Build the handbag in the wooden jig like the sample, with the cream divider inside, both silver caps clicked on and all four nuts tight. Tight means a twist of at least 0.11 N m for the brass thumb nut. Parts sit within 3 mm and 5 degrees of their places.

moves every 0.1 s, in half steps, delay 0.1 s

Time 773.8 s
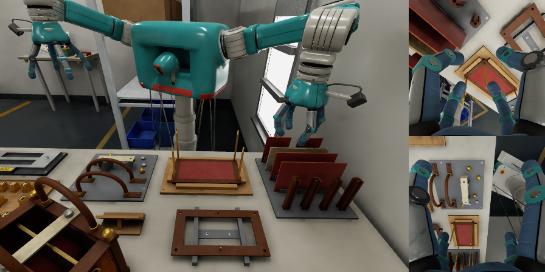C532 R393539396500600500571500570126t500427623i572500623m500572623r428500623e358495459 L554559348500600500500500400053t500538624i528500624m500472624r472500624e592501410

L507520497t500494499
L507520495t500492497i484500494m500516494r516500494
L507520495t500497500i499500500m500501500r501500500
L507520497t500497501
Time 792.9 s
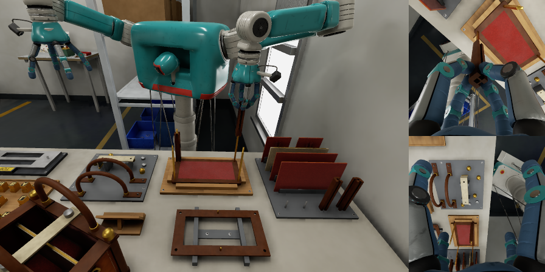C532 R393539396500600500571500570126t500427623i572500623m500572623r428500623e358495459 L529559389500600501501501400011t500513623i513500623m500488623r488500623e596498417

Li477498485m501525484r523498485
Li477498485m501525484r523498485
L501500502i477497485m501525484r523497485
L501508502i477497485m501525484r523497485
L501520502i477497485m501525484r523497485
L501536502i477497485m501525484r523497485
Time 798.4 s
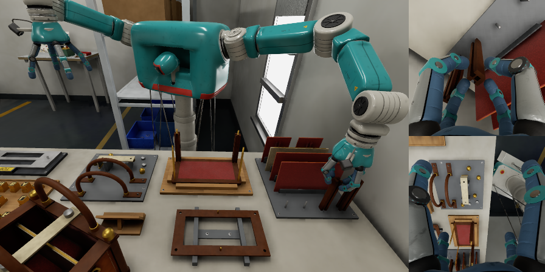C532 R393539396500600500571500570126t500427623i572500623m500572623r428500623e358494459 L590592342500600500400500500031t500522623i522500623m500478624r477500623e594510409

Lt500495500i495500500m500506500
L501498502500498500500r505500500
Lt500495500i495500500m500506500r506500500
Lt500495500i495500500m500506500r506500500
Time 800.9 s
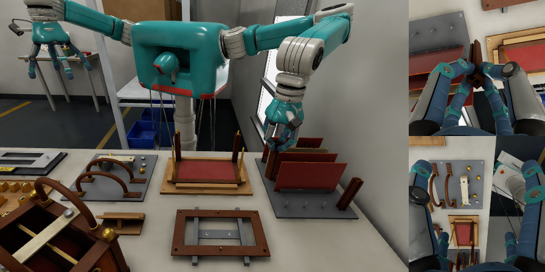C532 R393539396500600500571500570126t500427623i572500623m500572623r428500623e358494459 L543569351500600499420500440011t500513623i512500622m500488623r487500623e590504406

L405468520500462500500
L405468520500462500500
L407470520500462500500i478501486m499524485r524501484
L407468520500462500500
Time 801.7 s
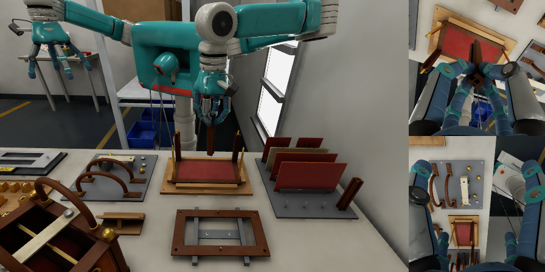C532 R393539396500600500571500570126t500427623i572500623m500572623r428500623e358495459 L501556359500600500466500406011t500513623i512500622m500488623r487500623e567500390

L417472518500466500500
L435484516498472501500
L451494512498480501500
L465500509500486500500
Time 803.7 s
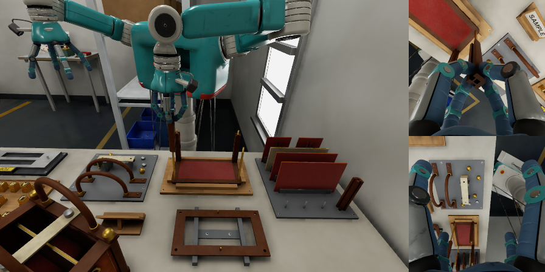C532 R393539396500600500571500570126t500427623i572500623m500572623r428500623e358494459 L477558364497600499499499400011t500513623i512500622m500488623r487500623e549500383

Li479502486m499523485r524502483
Li479502486m499523485r524502483
Li479502487m498523485r524502484
L501502502i479502486m498523485r524502484
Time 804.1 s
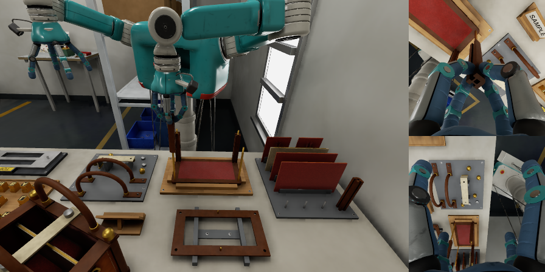C532 R393539396500600500571500570126t500427623i572500623m500572623r428500623e358494459 L477559364497600499499499400011t500513623i512500622m500488623r488500623e549500383

L501512504i479502486m498523485r524502484
L501528504i479502486m498523485r524502484
L501544502i479502486m498523485r524502484
L501556502i479502487m498523486r524502484
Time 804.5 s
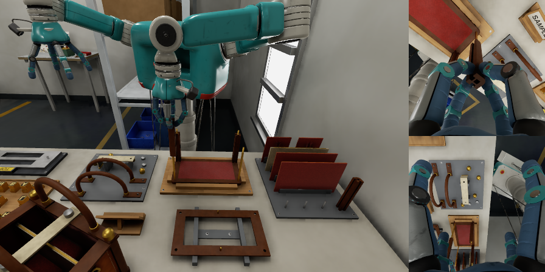C532 R393539396500600500571500570126t500427623i572500623m500572623r428500623e358494459 L477563364497600499499499400011t500513623i512500622m500488623r488500623e549502382

L501560504i479502487m498523486r524502484
L501560504i479502487m498523486r524502484
L501558504i479502487m498523486r524502484
L501554504i479502487m498523486r524502484
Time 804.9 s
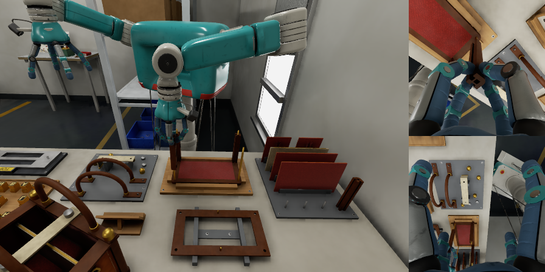C532 R393539396500600500571500570126t500427623i572500623m500572623r428500623e358494459 L477579364497600499499499400011t500513623i512500622m500488623r488500623e548510381

L501544504i479502487m498523486r524502484
L501530504i479502487m498523486r524502484
L503520501i479502487m498523486r524502484
L503512501t500491496i489501494m499512494r513501493
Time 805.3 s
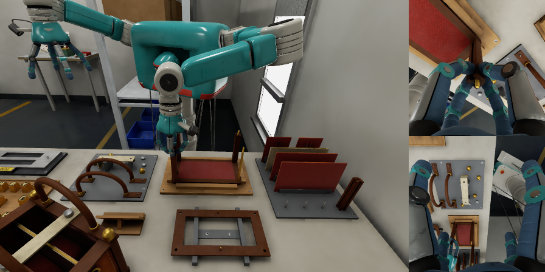C532 R393539396500600500571500570126t500427623i572500623m500572623r428500623e358494459 L477586365497600499499499400011t500513623i512500622m500488623r487500623e547513380

Lt500501500i499500500m500501500r501500500
Lt500502500i501500500m500499500r499500500
L501498504t500503500i503500500m500497500r498500500
Lt500503499i504500499m500496499r497500499
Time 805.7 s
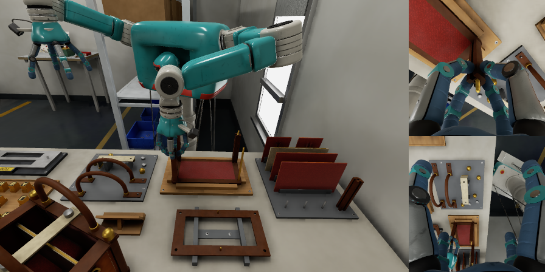C532 R393539396500600500571500570126t500427623i572500623m500572623r428500623e358494459 L477588364497600499499499400015t500515623i514500623m500487624r485500624e547514380

Lt500507499i508500499m500490499r492500499
Lt500508500i508500500m500491500r491500499
Lt500505500i506500501m500494500r494500500
hold
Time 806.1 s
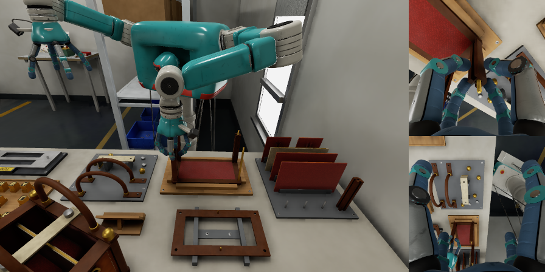C532 R393539396500600500571500570126t500427623i572500623m500572623r428500623e358494459 L477588365497600499499499400030t500522623i521500622m500479623r479500623e547514380

hold
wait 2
L500484500e494486500
L500470500
L500450500
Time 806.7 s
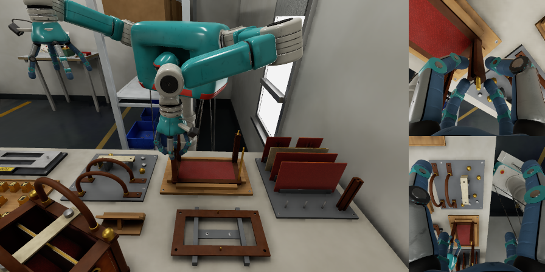C532 R393539396500600500571500570126t500427623i572500623m500572623r428500623e358494459 L477585364497600499499499400032t500523623i522500623m500478623r477500623e547512380

L504440500
L518446497
L535462496499500498500
L563480491
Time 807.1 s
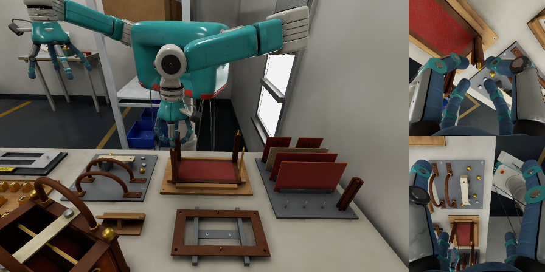C532 R393539396500600500571500570126t500427623i572500623m500572623r428500623e358494459 L479575364497600499499499400032t500523623i522500623m500478623r477500623e549508381

L585492487
L599496484
L603496485
L606496486
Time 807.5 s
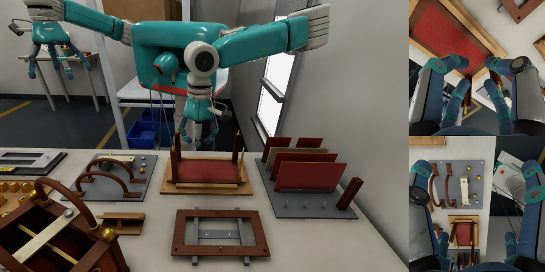C532 R393539396500600500571500570126t500427623i572500623m500572623r428500623e358494459 L498574360498600499499499400032t500523623i522500623m500478623r477500623e564506386

L605498484
L603498485
L599498484
L594500484
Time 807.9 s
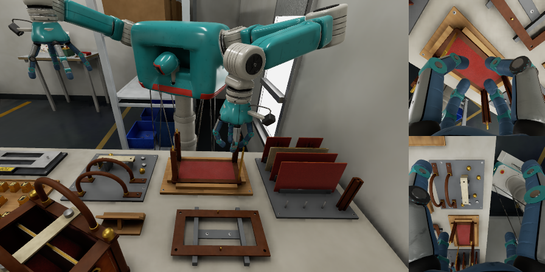C532 R393539396500600500571500570126t500427623i572500623m500572623r428500623e358494459 L521574356498600499499499400032t500523623i522500623m500478623r477500623e580505396

L591504485501500497500
L595508486
L599510486
L603510485
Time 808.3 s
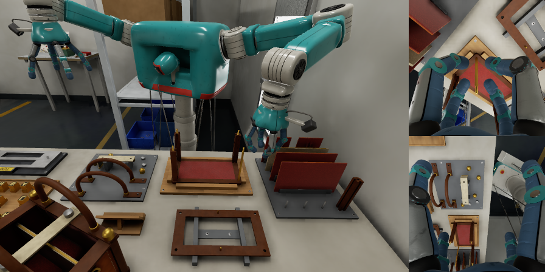C532 R393539396500600500571500570126t500427623i572500623m500572623r428500623e358494459 L542575353499600500499500400032t500523623i522500623m500478623r477500623e589504405

L604510482
L604510482
L603510485
L603510485
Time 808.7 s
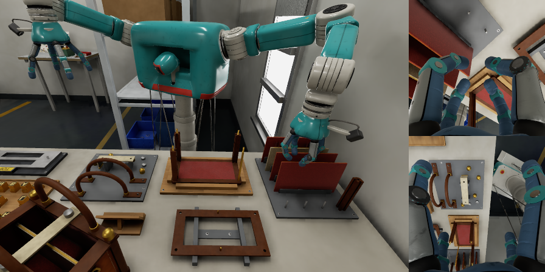C532 R393539396500600500571500570126t500427623i572500623m500572623r428500623e358494459 L568579348499600500499500400032t500523623i522500623m500478623r477500623e595504413

L604510482499498498500
L604510482
L601512484e496508491
L593514487e493508486
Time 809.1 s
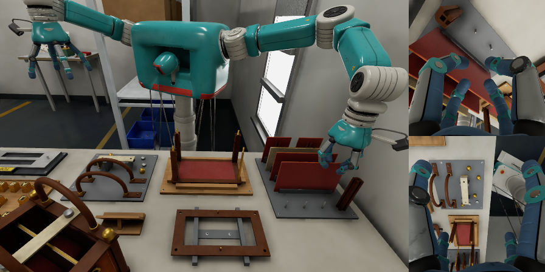C532 R393539396500600500571500570126t500427623i572500623m500572623r428500623e358494459 L589581344499600500500500400032t500523623i522500623m500478623r477500623e596505414

L581514487
L553526493
L526538497
L510536498
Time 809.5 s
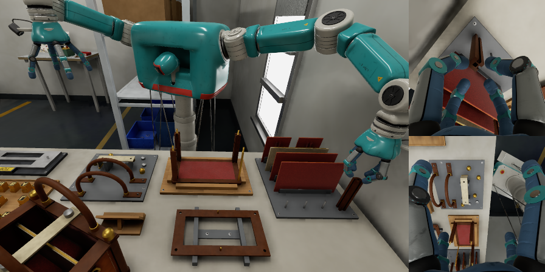C532 R393539396500600500571500570126t500427623i572500623m500572623r428500623e358495459 L603587342499600499500499400032t500523623i522500623m500478623r477500623e594508410

L503528501
L501514502
hold
hold
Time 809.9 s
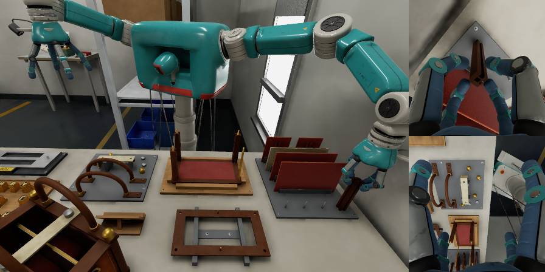C532 R393539396500600500571500570126t500427623i572500623m500572623r428500623e358495459 L604592341499600499500499400032t500523623i522500623m500478623r477500623e594511408

L499500503
L498502501t500497500i496500500m500504500r504500500
Li495500500m500505500
Lt500496500r504500500
Lt500496501i495500500m500505500r505500500
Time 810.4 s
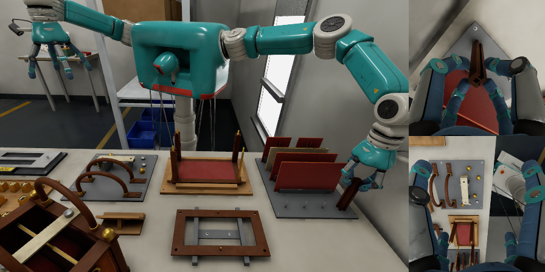C532 R393539396500600500571500570126t500427623i572500623m500572623r428500623e358495459 L604593341499600499500499400028t500521623i520500623m500480623r479500623e593511408

Li495500500m500505500
Lt500496500i495500500m500505500r505500500
Lt500495500i495500500m500505500r505500500
Lt500495500i495500500m500505500r505500500
